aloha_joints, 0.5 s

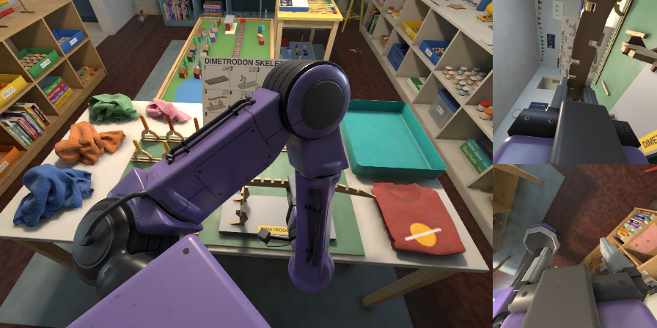R joints 153 6 -53 80 47 -94 -27, 416 -569 379, 0 0 -100, 0 -100 0, 94. L joints 119 -7 31 126 -51 -145 143, 423 228 180, 64 77 -4, -3 -2 -100, 29. Torso joints 724. Base. Head 47 50. Camera 102 55 675, 43 47 -77, 74 -68 0
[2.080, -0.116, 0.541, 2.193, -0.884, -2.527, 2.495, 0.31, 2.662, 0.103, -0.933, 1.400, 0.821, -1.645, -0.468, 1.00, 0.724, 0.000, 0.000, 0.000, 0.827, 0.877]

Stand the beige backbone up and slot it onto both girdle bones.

[2.002, -0.256, 0.481, 2.109, -0.849, -2.476, 2.547, 0.20, 2.662, 0.106, -0.933, 1.397, 0.822, -1.648, -0.467, 1.00, 0.724, 0.000, 0.000, 0.000, 0.826, 0.877]
